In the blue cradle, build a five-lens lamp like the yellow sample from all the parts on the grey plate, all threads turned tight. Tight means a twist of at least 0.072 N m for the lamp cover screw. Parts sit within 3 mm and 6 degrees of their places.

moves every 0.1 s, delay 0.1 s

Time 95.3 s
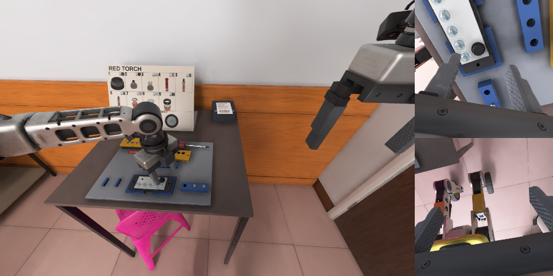C541 R554538289500600500600500494110e616502257 L465600321500600500556500583059e398540291

L518501549501476500500e534499521
L517501548501477500500e534501518
L515503542501479500500e533503515
L511506530501484500500e525503510
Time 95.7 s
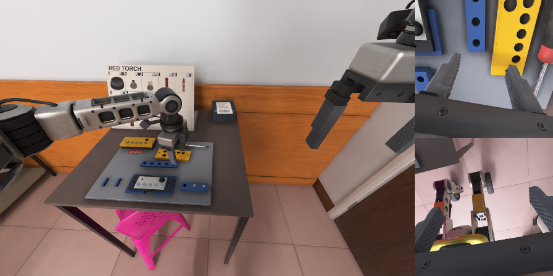C541 R554538289500600500600500494110e616502257 L472600339500600499528501596059e412540300

L507507519501490500500
L503505509
L500502502500499500500
L500500500
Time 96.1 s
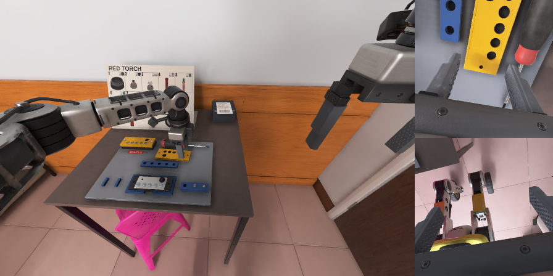C541 R554538289500600500600500494110e616502257 L475602349500600500511500599059e420541303

hold
hold
L500503500
L500506500
L500511499
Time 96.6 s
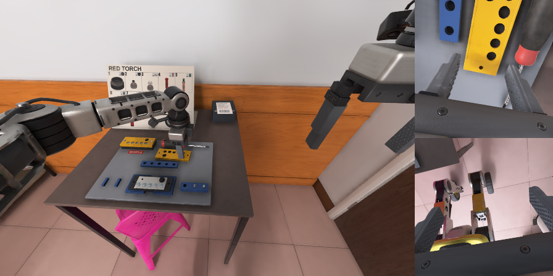C541 R554538289500600500600500494110e616502257 L475603349500600500511500599059e420541303

L500514500
L500514500
L500510500
L500505500
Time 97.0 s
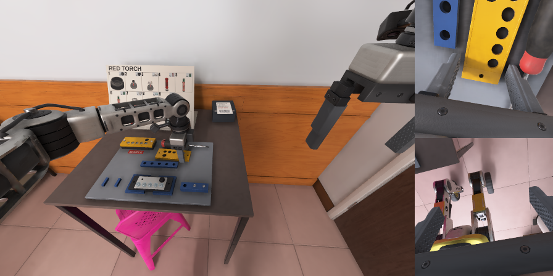C541 R554538289500600500600500494110e616502257 L475609349500600500511500599059e421544303

hold
hold
L500500500500500500483
hold
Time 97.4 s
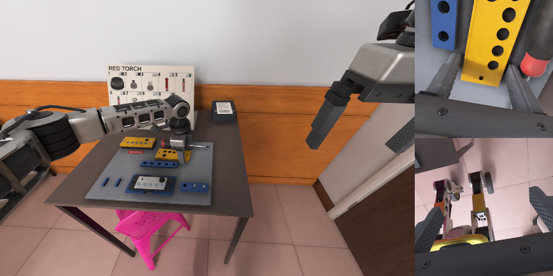C541 R554538289500600500600500494110e616502257 L475610349500600500511500599059e421544303

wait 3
L500500500500500500490
hold
hold
L500495500
L500488500
L500480500
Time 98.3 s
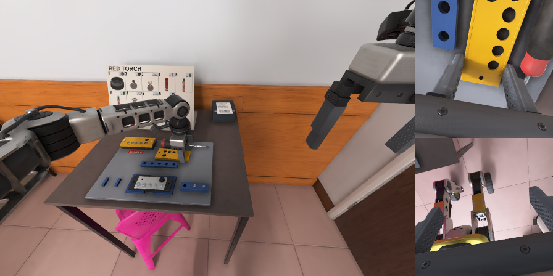C541 R554538289500600500600500494110e616502257 L475609349500600500511500599049e421544303

L499476500500501500500
L497481498500506500500
L494489495500514500500
L489496490500527500500e485495495
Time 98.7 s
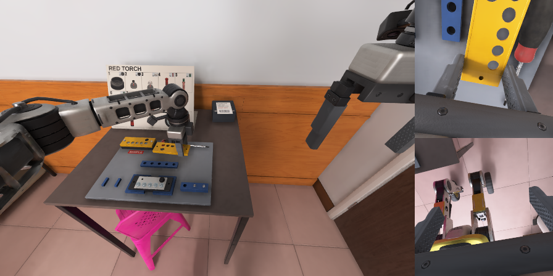C541 R554538289500600500600500494110e616502257 L475600348500600500515500599049e419540303

L485499485500540500500e480493493
L481500483500548500500
L480500482499552500500
L479500480499554500500
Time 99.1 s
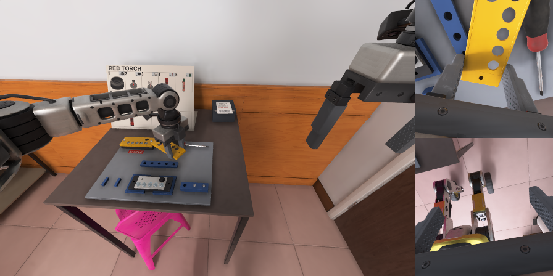C541 R554538289500600500600500494110e616502257 L468599342500600501565499576049e410538299

L479500480500555500500
L479500481500555500500e477496485
L479500481500555501500e480494486
L479500481500555500500e479494484
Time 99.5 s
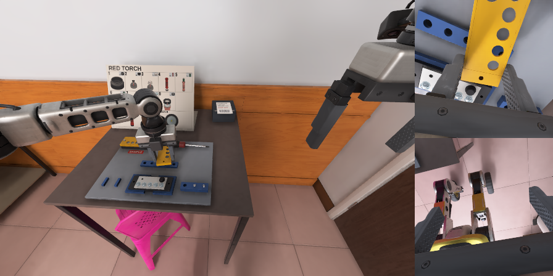C541 R554538289500600500600500494110e616502257 L459599334501600500600499503049e400538293

L479500481499555500500
L479500481500555500500
L479500481500554500500
L480501481500552500500
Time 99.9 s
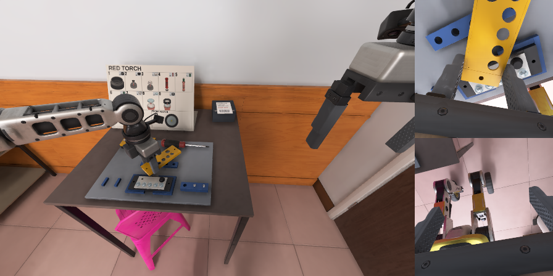C541 R554538289500600500600500494110e616502257 L450599325500600500569500427049e390536285

L482502483500548500500e485496482
L486506487500537501500e490498487
L491508492500525500500e493499491
L496507496500513500500e496501495
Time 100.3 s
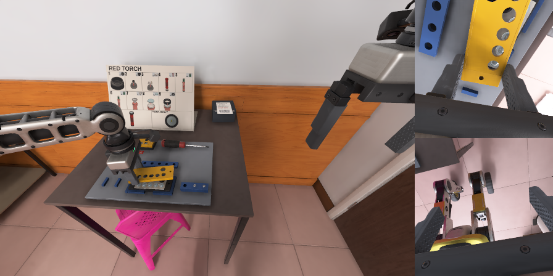C541 R554538289500600500600500494110e616502257 L442600318500600500506500400049e383535277

L499503499
hold
hold
L500501500
L500503500
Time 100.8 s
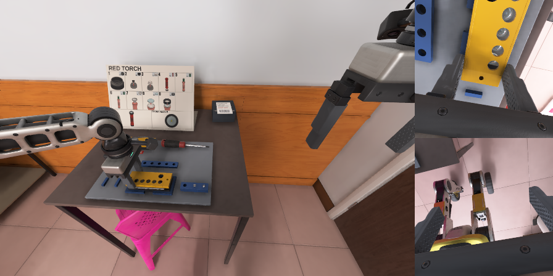C541 R554538289500600500600500494110e616502257 L441602317500600500495500400049e382535276

L500505500
L500506500
L500506500
L500506500
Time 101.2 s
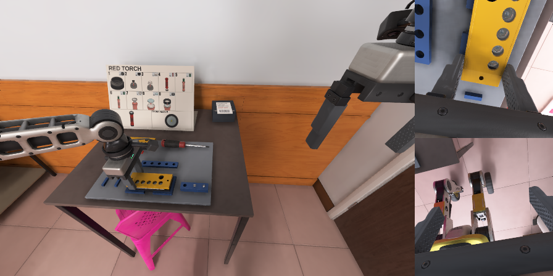C541 R554538289500600500600500494110e616502257 L441604317500600500495500400049e383536276

L500504501
hold
hold
hold
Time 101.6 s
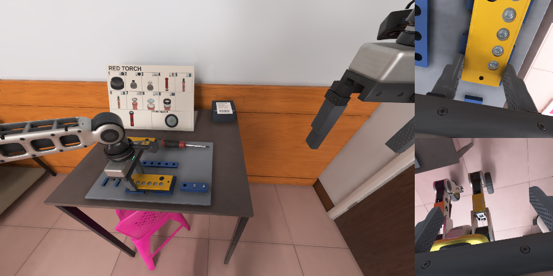C541 R554538289500600500600500494110e616502257 L441606317500600500495500400049e383537276

hold
L500500500500500500510
L500500500500500500508
hold
hold
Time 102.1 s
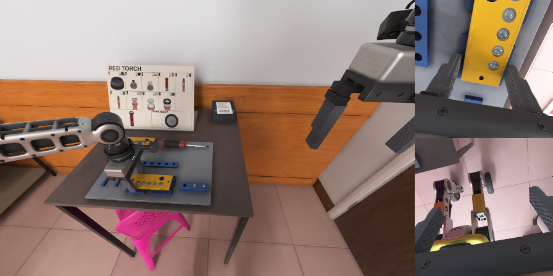C541 R554538289500600500600500494110e616502257 L441606317500600500495500400057e383537276

L500498500
L500492500
L503488500500497500461
L509486499500491500500
L521489498500480500500
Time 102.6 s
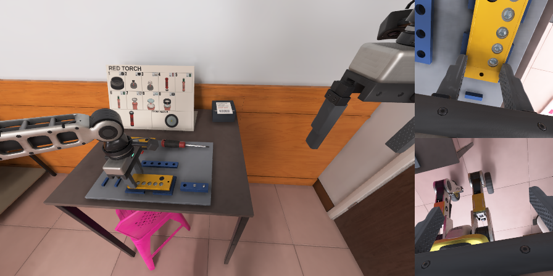C541 R554538289500600500600500494110e616502257 L441603317500600500497500400027e383536276

L534495497500468500500
L544499497499458500500e526502529
L549500496499453500500
L551500496500450500500
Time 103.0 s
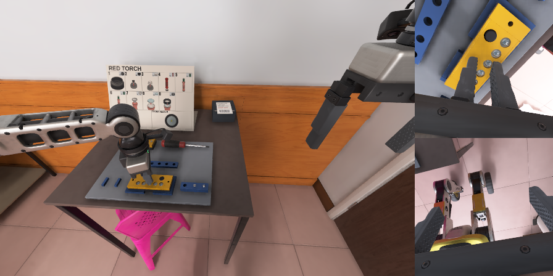C541 R554538289500600500600500494110e616502257 L452600316500600500532500405018e390536285

L553501496500448500500
L551503496500450500500
L544507496500457500500e537508519
L533508497500467499500
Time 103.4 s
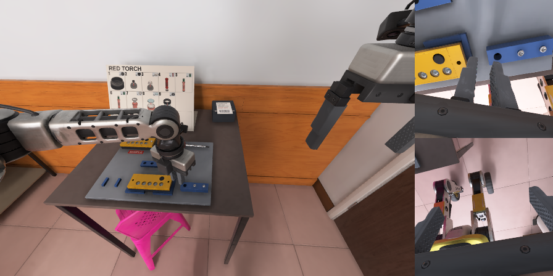C541 R554538289500600500600500494110e616502257 L475600314500600500588500453018e408540298

L519507499501479499500
L509504499501490500500
L503502499500497500500
hold
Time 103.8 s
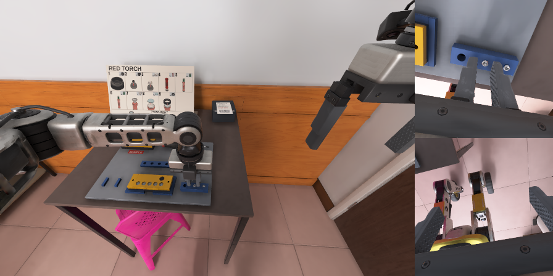C541 R554538289500600500600500494110e616502257 L488603313500600500600500495018e417543302

hold
hold
L500502500
L500505500
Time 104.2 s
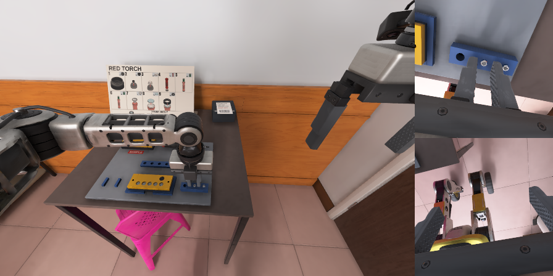C541 R554538289500600500600500494110e616502257 L488604313500600500600500496018e417543302

L500506500
L500505500
hold
hold
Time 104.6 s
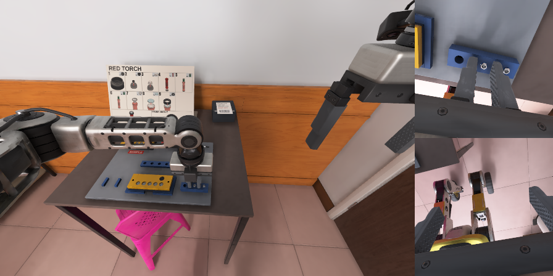C541 R554538289500600500600500494110e616502257 L488606313500600500600500496018e417544301

L500500500500500500482
hold
hold
hold
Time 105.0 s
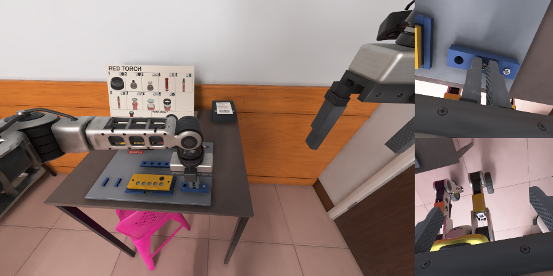C541 R554538289500600500600500494110e616502257 L488606313500600500600500496008e417544301

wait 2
L500495500
L500488500
L500481500
L500477500500499500500
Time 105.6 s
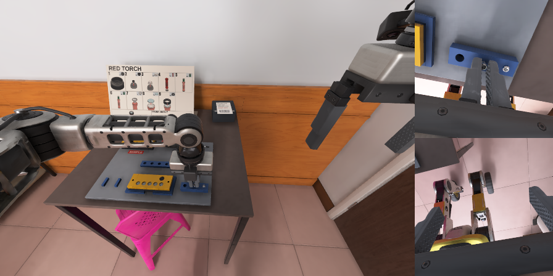C541 R554538289500600500600500494110e616502257 L488603313500600500600500496008e417543302

L497482500500493500500
L493490501500485500500
L487496502500473500500
L481499502500461500500e483497493
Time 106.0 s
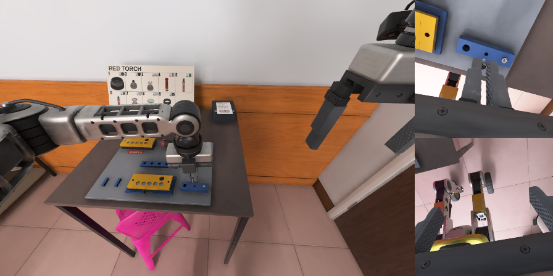C541 R554538289500600500600500494110e616502257 L487596313500600500600500507008e415540301

L477500502499452500500
L475500503499447500500
L474501503500446500500
L475501503500448500500
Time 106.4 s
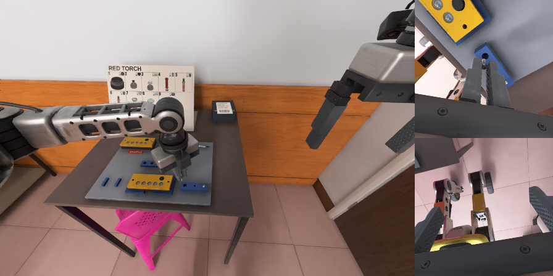C541 R554538289500600500600500494110e616502257 L477595314500600499572500569008e407540297

L479503502500456500500
L484506502500466501500
L491507501500479501500e493501495
L496508500500490500500e498500498
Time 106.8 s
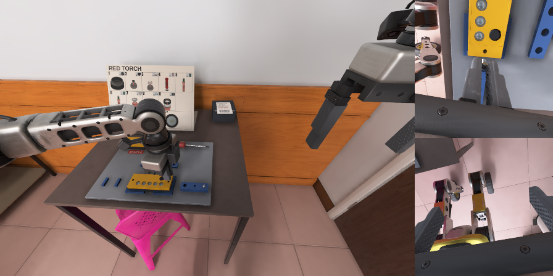C541 R554538289500600500600500494110e616502257 L468597315500600500513500599008e399542292

L499505500
hold
L500500500500500500500
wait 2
L500500501500502500500
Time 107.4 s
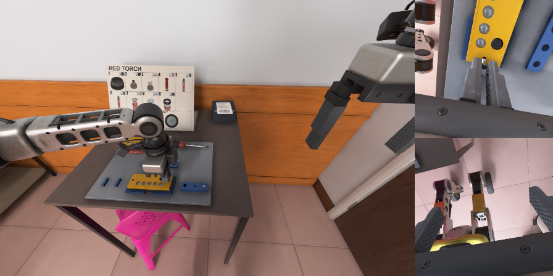C541 R554538289500600500600500494110e616502257 L467599315500600500504500600008e398542291

L500501501500504500500
L500502500500504500500
L500503500
L500503500
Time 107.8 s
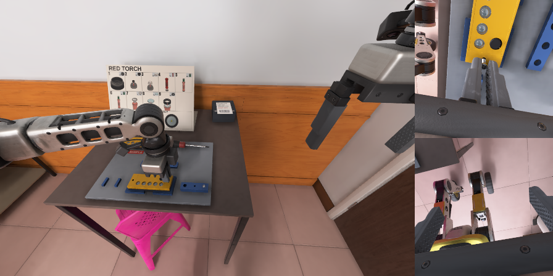C541 R554538289500600500600500494110e616502257 L467600316500600500508500600008e399542291

L500502500
L500501500
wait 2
L500501500
hold
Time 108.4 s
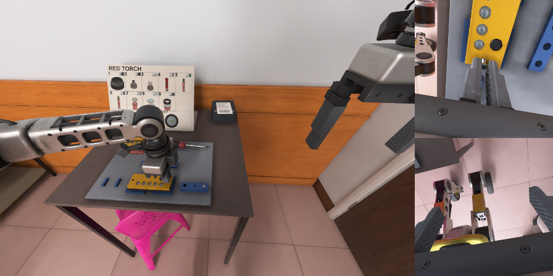C541 R554538289500600500600500494110e616502257 L467601316500600500509500600008e399543291

L500503500
L500504500
L500504500
L500504500
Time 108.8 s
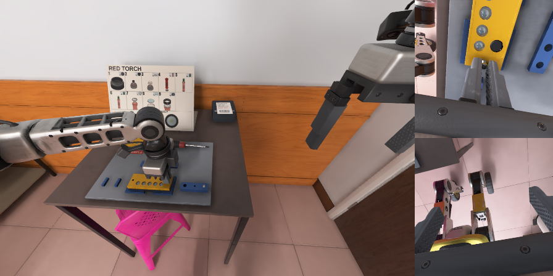C541 R554538289500600500600500494110e616502257 L466602316500600500509500600008e399543291

L500503500
L500502500
hold
hold
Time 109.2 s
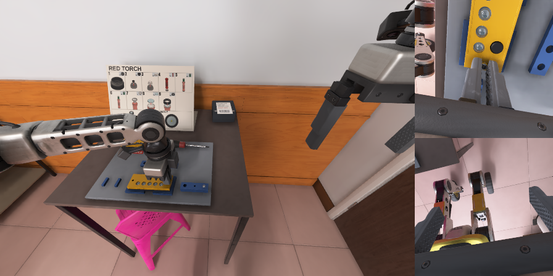C541 R554538289500600500600500494110e616502257 L466603316500600500509500600008e399544291

hold
L500501500500517500500
L500501500500534500500
L500501500500546500500
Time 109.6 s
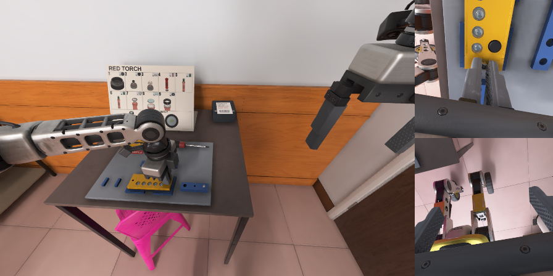C541 R554538289500600500600500494110e616502257 L466603316500600500519500598008e399544291

L500501500500555500500e499494501
L500501500500558500500
L500501500500559500500
L500501500500559500500e500495501
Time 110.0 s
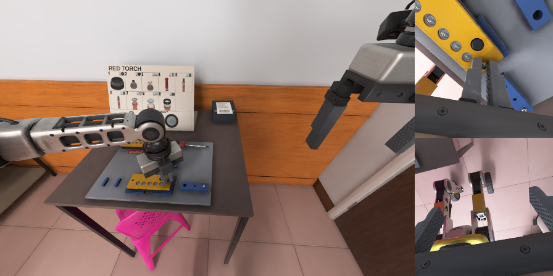C541 R554538289500600500600500494110e616502257 L466603316500600500589500546008e399542292

L500501500500559500500
L500501500500559500500
L500501500500559500500
L500501500500559500500e500494501
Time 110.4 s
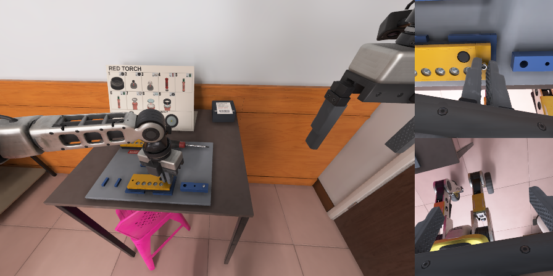C541 R554538289500600500600500494110e616502257 L467603316500600500595500470008e399540292

L500501500500559500500
L499501500500559500500
L499501500500559500500
L500501500500559500500e500495501
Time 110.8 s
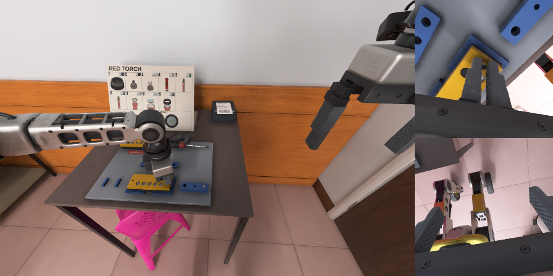C541 R554538289500600500600500494110e616502257 L466603316500600500525500403008e399539292

L500501500500559500500
L500501500500559500500
L500501500500559500500
L500500500500559500500e501495501
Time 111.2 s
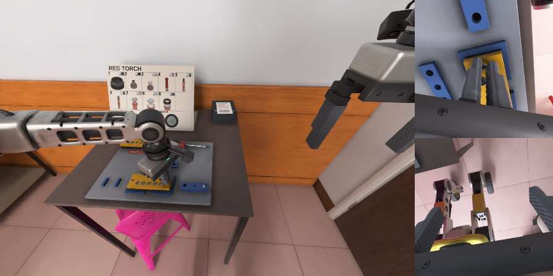C541 R554538289500600500600500494110e616502257 L467603316500600500449500414008e399537293

L500500500500559500500
L500500500500558500500
L500500501500558500500e500494501
L500500501500559500500
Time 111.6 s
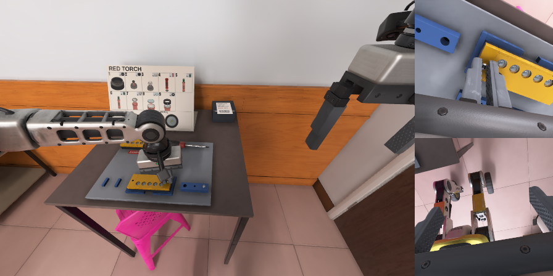C541 R554538289500600500600500494110e616502257 L466603316500600500400500496008e399536293

L500500500500558500500
L500500500500552499500
L500500500500543499510
L500500500500525500507
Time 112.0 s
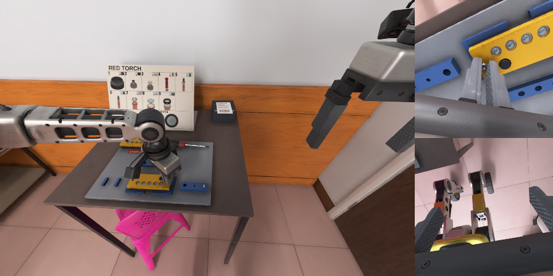C541 R554538289500600500600500494110e616502257 L466603316500600500429500571008e399534293

hold
L500500500500501500500
L500500500500497500500
L500500500500484500500e502498501
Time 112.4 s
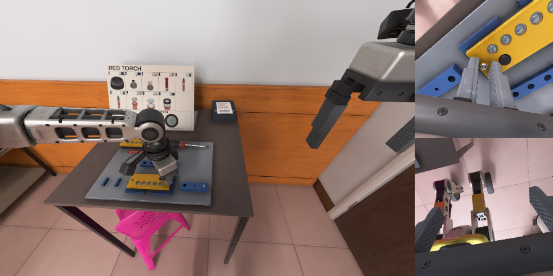C541 R554538289500600500600500494110e616502257 L466603316500600500440500580015e399534293

L500500500500468500500
L500500500500454500500
L500500500500445500500
L500500500500442500500e501503500
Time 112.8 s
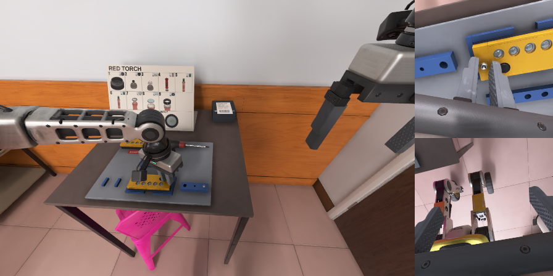C541 R554538289500600500600500494110e616502257 L466603316500600500407500537015e399534293

L500500500500441500500
L500500500500441500500
L500501500500441500500e500501500
L500501500500441500500
